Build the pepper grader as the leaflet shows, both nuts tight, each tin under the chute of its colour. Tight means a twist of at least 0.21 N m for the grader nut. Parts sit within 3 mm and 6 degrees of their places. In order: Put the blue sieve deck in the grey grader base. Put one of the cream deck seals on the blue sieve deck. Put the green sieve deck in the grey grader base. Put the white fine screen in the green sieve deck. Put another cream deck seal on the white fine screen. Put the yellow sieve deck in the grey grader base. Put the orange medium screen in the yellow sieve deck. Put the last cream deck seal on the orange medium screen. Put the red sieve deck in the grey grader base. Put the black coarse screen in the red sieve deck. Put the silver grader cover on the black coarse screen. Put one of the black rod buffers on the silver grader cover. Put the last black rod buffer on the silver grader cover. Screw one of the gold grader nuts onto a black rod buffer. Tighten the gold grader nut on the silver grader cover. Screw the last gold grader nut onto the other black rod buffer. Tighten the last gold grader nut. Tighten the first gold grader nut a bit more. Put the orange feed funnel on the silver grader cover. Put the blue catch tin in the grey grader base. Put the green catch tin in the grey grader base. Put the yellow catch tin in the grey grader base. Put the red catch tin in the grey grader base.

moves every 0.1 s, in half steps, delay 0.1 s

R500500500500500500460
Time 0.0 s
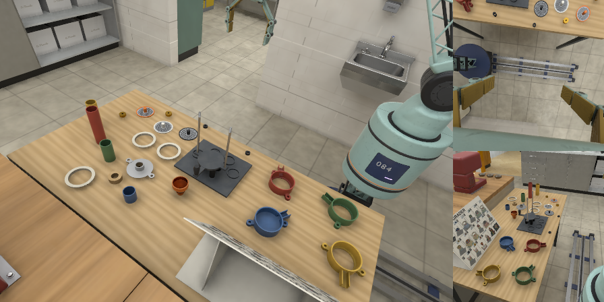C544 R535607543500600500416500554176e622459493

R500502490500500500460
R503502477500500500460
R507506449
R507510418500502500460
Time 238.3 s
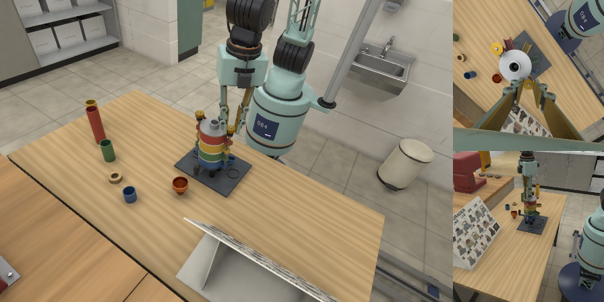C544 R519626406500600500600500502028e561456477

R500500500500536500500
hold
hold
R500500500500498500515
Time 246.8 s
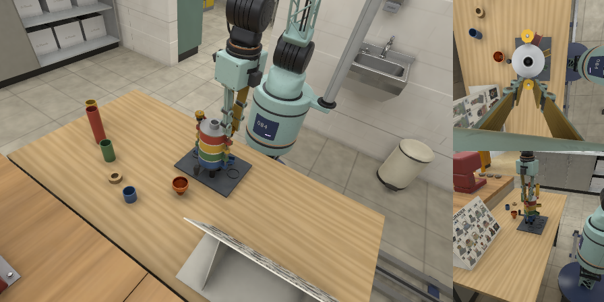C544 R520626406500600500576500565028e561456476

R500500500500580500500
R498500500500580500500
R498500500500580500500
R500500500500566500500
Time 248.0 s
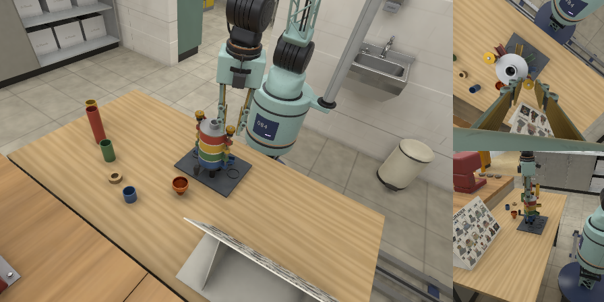C544 R519626406500600500600500504038e561456476

R500500500500420500500
R500500500500422500500
R500500500500420500500
R500500500500420500500
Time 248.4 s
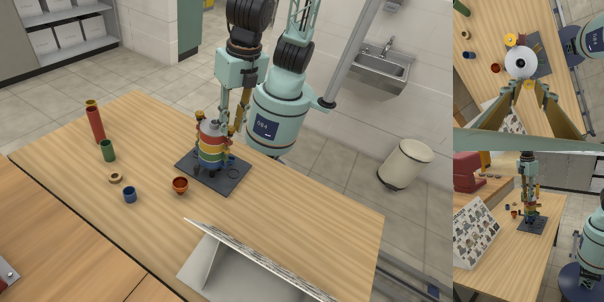C544 R519626406500600500580500560037e561456476

R500500500500420500500
R500500500500420500500
R500500500500422500500
R500500500500422500500
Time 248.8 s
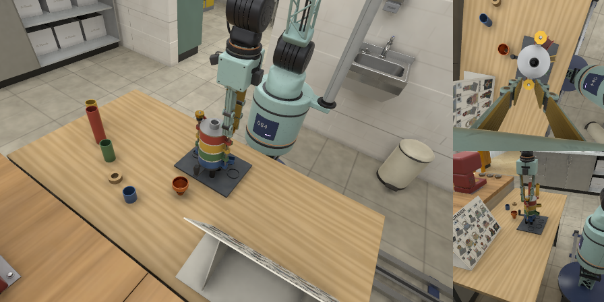C544 R519626406500600500531500595037e561456476

R500500500500422500500
R500500500500420500500
R500500500500420500500
R500500500500420500500
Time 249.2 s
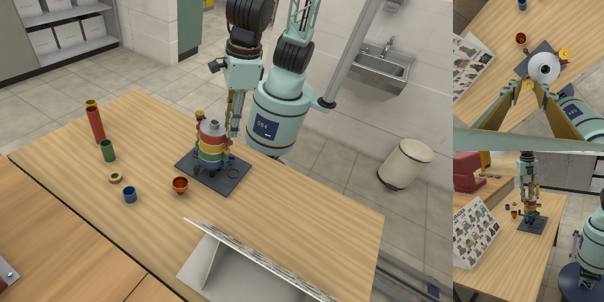C544 R519626406500600500471500596037e560456476

R500500500500422500500
R498500500500422500500
R498500500500420500500
R500500500500420500500
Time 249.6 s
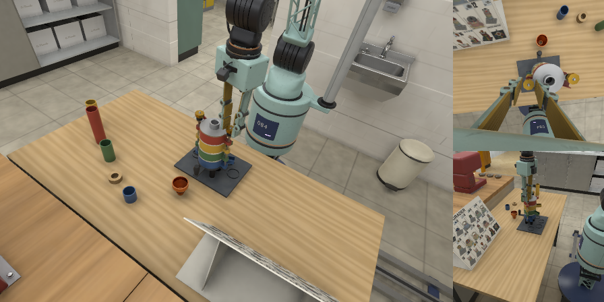C544 R519626406500600500422500563038e560456476

R502500500500420500500
R500500500500420500500
R500500500498420500500
R500500500498422500500
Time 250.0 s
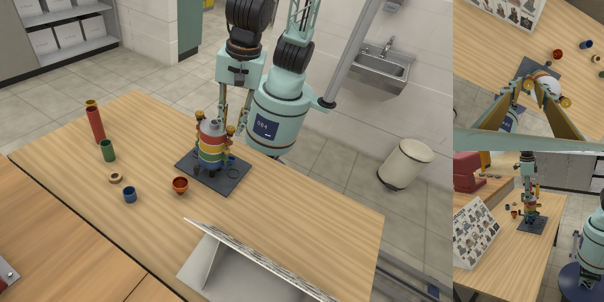C544 R519626406500600500400500507038e560456476

R500500500500422500500
R500500500500420500500
R500500500500420500500
R500500500500422500500
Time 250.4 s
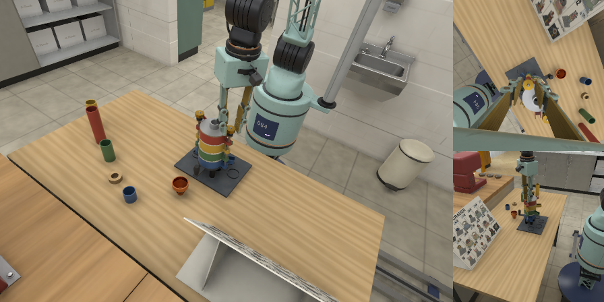C544 R519626406501600500414500449038e560456476

R500500498500422500500
R500500500500420500500
R500500502498420500500
R500500500498420500500
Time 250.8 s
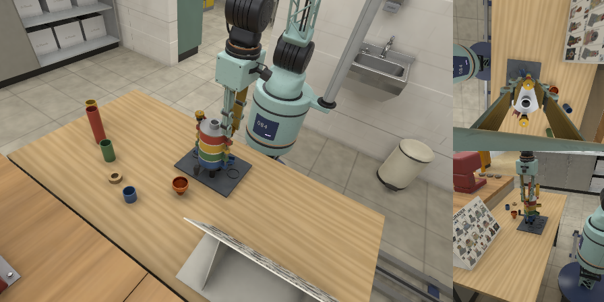C544 R519626406501600500458500409038e560456476

R500500500500420502500
R500500500500422502500
R500500500500422500500
R498500500500420500500
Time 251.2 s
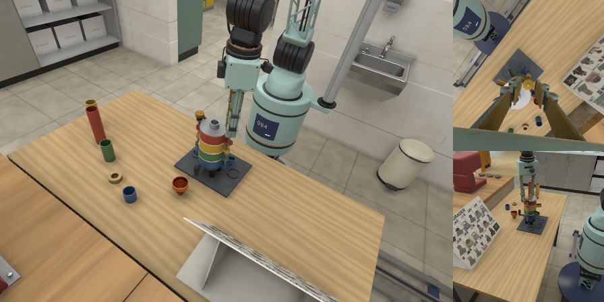C544 R520626406500600500517500401038e561456476

R500500500500422500500
R500500500500446500500
R500500500500478500500
hold
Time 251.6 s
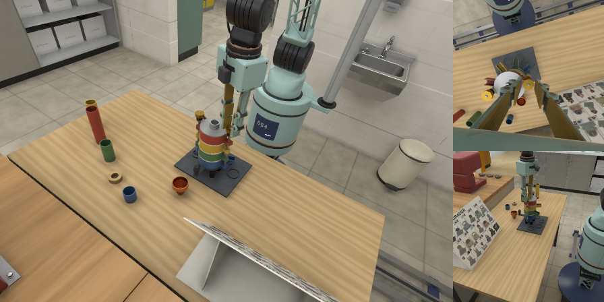C544 R519626406500600500560500420038e560456476

R500500500500500500500
hold
R500500500500500500480
hold
hold
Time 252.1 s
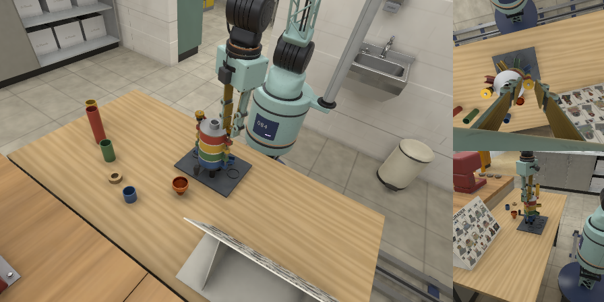C544 R519626406500600500560500420037e560456476

hold
hold
hold
R500500500500502500500
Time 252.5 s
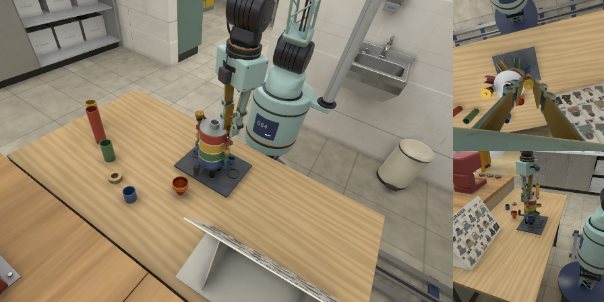C544 R519626406500600500560500420028e560456476

R500500500500526500500
R500500500500558500500
R500500500500576500500
R500500500500580500500
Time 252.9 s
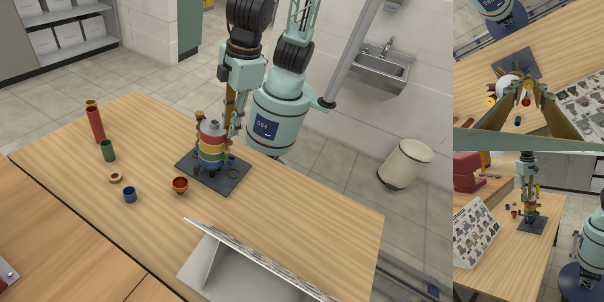C544 R519626406500600500528500404028e560456476

R500500500500582500500
R502500500500582500500
R502500500500580500500
R500500500500580500500
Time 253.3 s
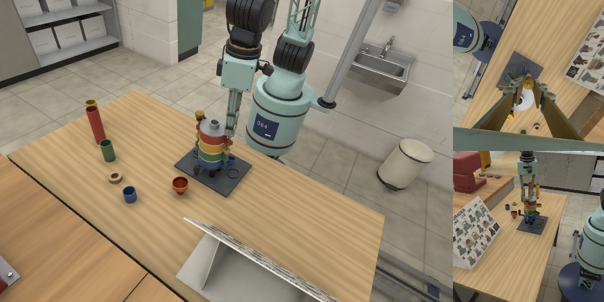C544 R519626406500600500468500405028e560456476

R500500498500582500500
R500500498500582500500
R501500498500582500500
R500500498500580500500
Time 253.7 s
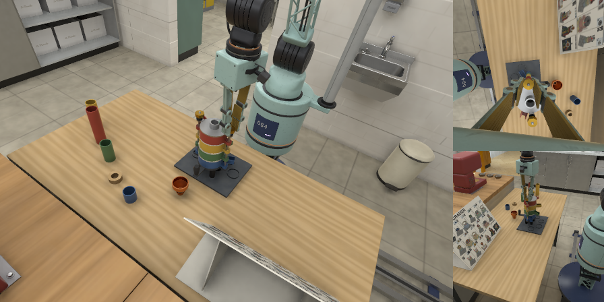C544 R519626406500600500419500442028e560456476

R500500498500580500500
R500500498500582500500
R500500498500582500500
R500500498500580500500
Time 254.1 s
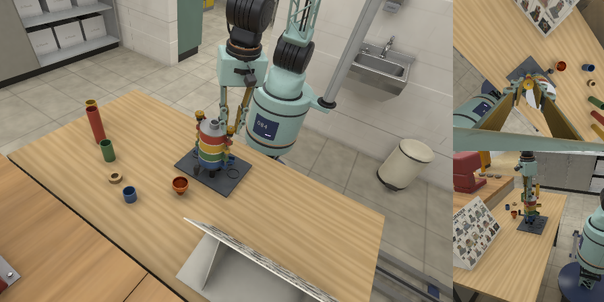C544 R519626406500600500400500500028e560456476

R500500498500580500500
R500500498500582500500
R500500498500582500500
R500500498500582500500
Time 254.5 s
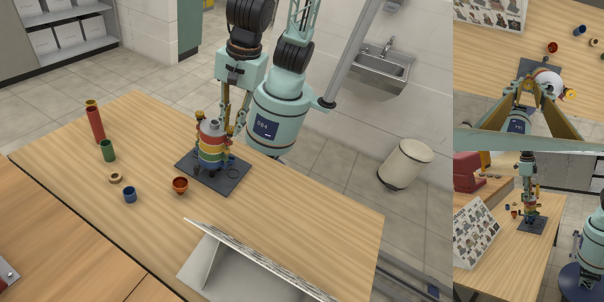C544 R520626406500600500418500558028e561456476

R500500498500580500500
R498500499500580500500
R498500499500582500500
R498500499500582500500
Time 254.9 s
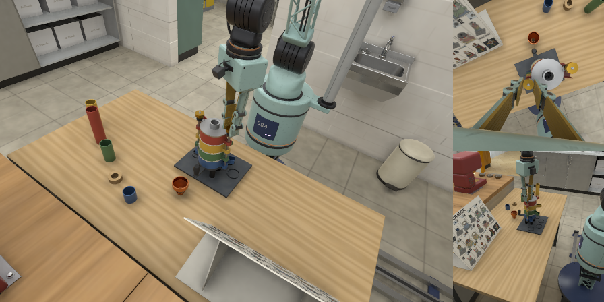C544 R520626406500600500466500594028e561456476

R498500499500582500500
R498500499500582500500
R498500499500582500500
R498500499500582500500
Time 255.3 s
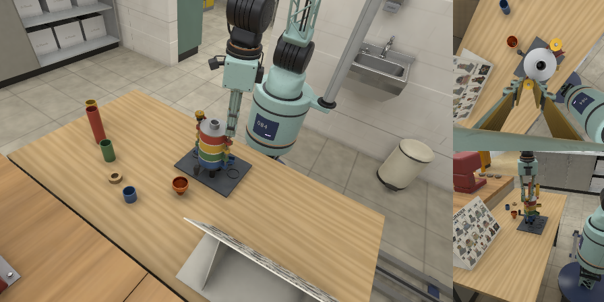C544 R520626406500600500527500596028e561456476

R498500500500582500500
R498500500500582500500
R498500500500574500500
R498500500500562500500
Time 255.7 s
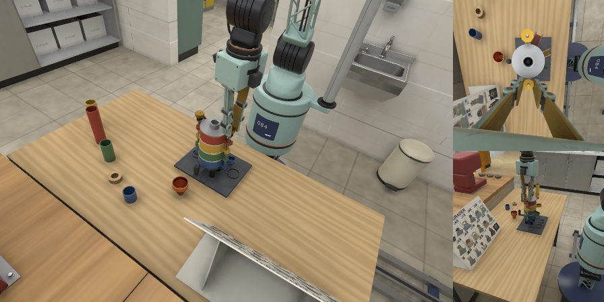C544 R520626406500600500575500566028e560456476

R498500500500548500500
R498500500500536500500
R498500500500528500500
R498500500500524500500
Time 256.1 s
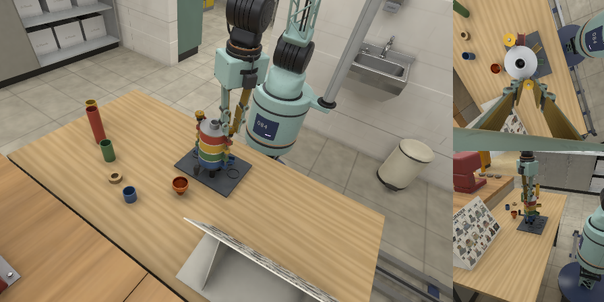C544 R520626406500600500590500543028e560456476

R498500500500518500500
hold
hold
R500500500500502500515
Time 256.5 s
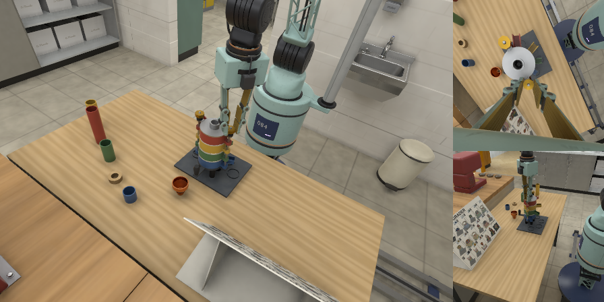C544 R519626406500600500593500536028e560456476

R500500500500502500511
hold
hold
hold
hold
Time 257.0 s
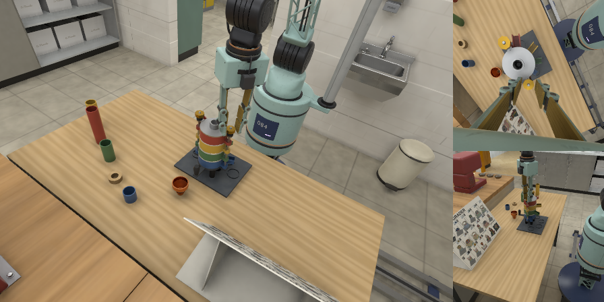C544 R519626406500600500593500536039e560456476

R500494500500486500500
R500488500500470500500
R500478500500450500500
R498472500500434500500
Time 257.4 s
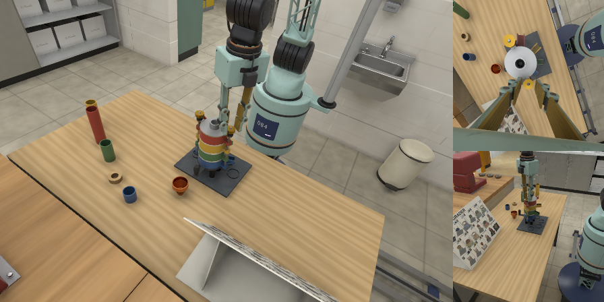C544 R519624406500600500584500555039e561455478

R498468500500424500500
R496470501500420500500
R489478507500422500500
R479488515500424500500
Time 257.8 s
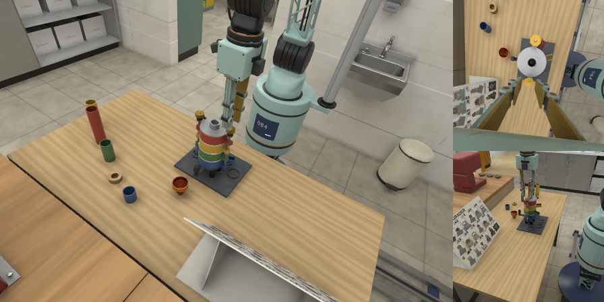C544 R518617407500600499539501592039e563454482

R472496519500426500500
R468500520502428500500
R466500520502428501500
R466500520500428502500
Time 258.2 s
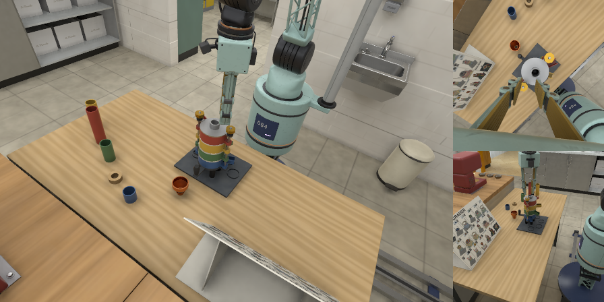C544 R512617411501600499485501599039e561454484

R468500522500428502500
R466500522500428502500
R466500522500426502500
R466500522500428502500
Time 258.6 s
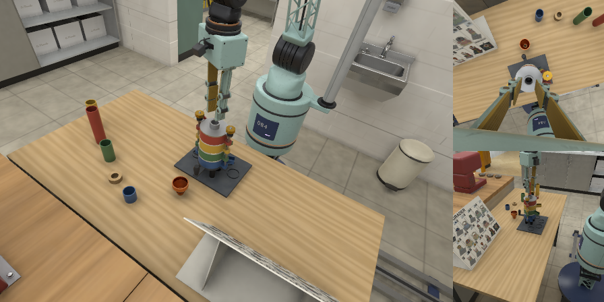C544 R504617415501600499435502576039e558454485

R468500520500428502500
R468500522503428503500
R469500524501428504500
R470504519500426502500
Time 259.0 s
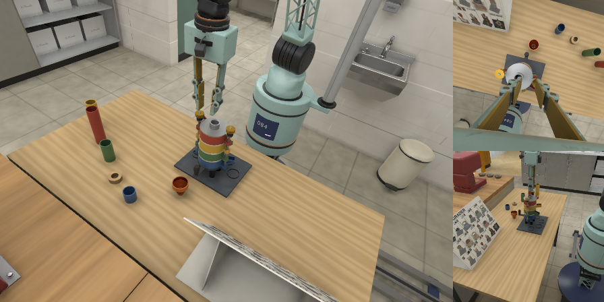C544 R497617420501600499405501531039e556454486

R473508517500426502500
R482518510500424502500
R493526506501422504500
R498532500501422504500
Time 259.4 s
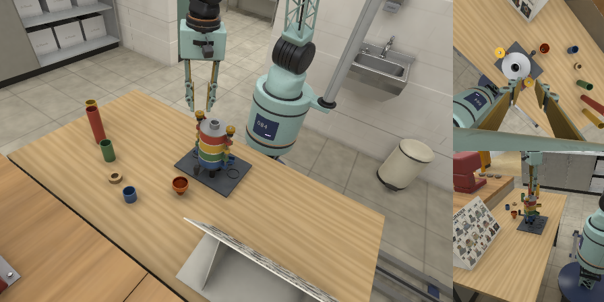C544 R493621422501600499403501474039e552455485

R500532500500424502500
R498526500500438502500
R500518500500458502500
R502508501500478500500
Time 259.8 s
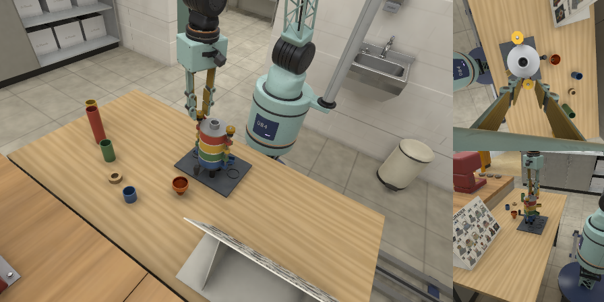C544 R493626423500600500425500433039e549456482

hold
R500500500
hold
R500500500500502500478
R500500500
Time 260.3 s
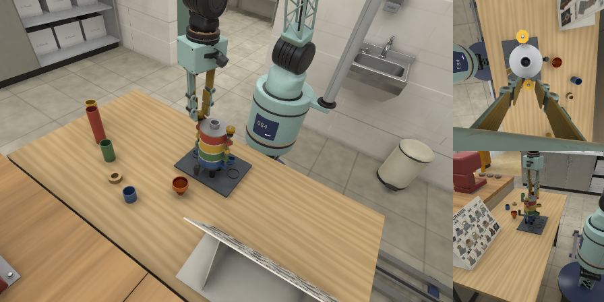C544 R493627423501600500427500431039e549457482

hold
hold
hold
hold
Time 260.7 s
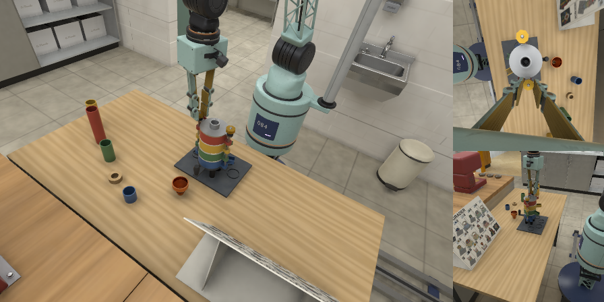C544 R493626423500600500427500432028e549457482

R500500500500502500500
R500500500500526500500
R500500500500556500500
R500500500500572500500
R500500500500576500500
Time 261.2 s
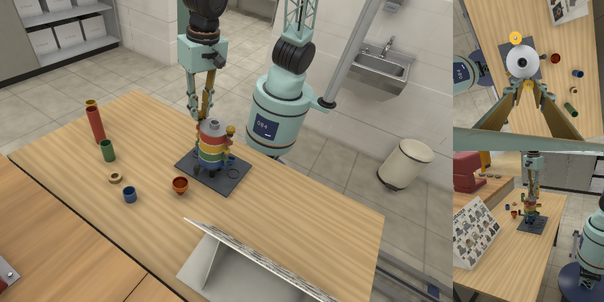C544 R493626423500600500411500454028e549457482

R500500500500576500500
R500500500500576500500
R500500500500576500500
R500500500500576500500
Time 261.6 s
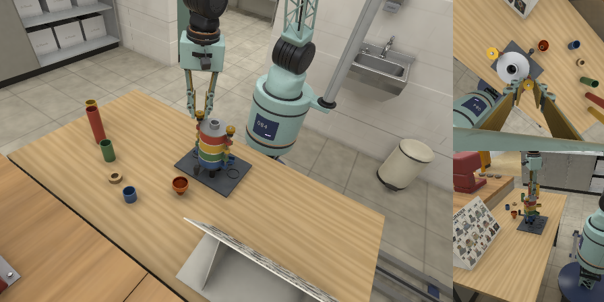C544 R493627423500600499401500510028e549456482

R500500500502576500500
R500500500502576500500
R500500500500576500500
R500500500500578500500
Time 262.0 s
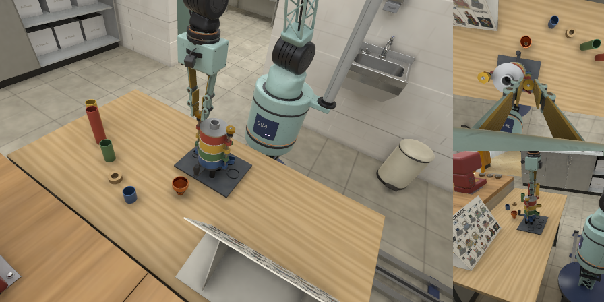C544 R493627423500600500422500563028e549457482

R500500500500578500500
R500500500500576500500
R500500500500576500500
R500500500500576500500
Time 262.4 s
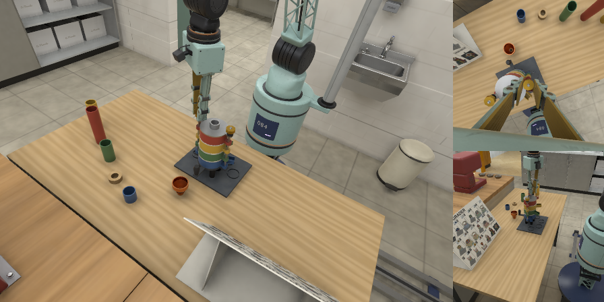C544 R493627423500600500469500595028e550457482

R500502500500578500500
R500502500500578500500
R500502500500578498500
R500502500500578498500
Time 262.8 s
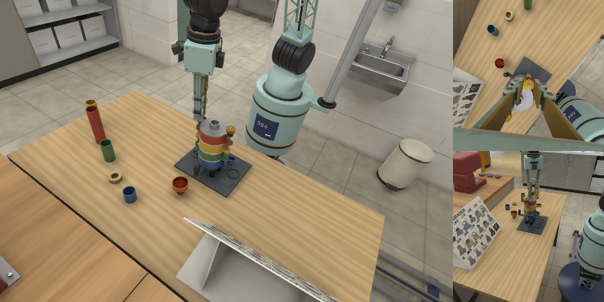C544 R493627423500600500526500597028e549457482

R500502500500578500500
R500502500500578500500
R500502500500578500500
R500502500500578500500
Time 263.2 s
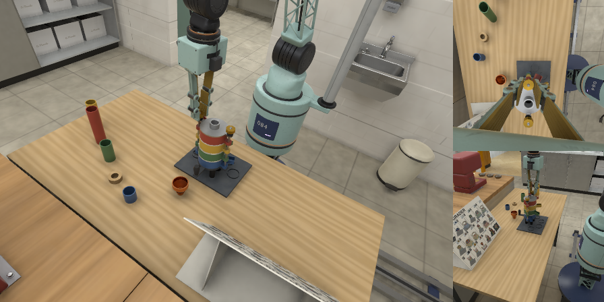C544 R493627423500600500574500567028e549457482

R500502500500570500500
R500502500500560500500
R500502498500546500500
R500502498500536500500
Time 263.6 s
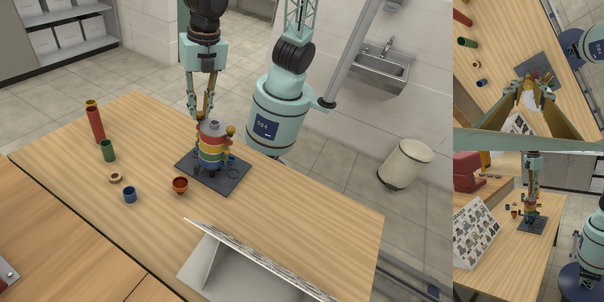C544 R493627423500600500597500526028e549457482

R500502498500528498500
R500502500500524498500
R500502500500516500500
hold
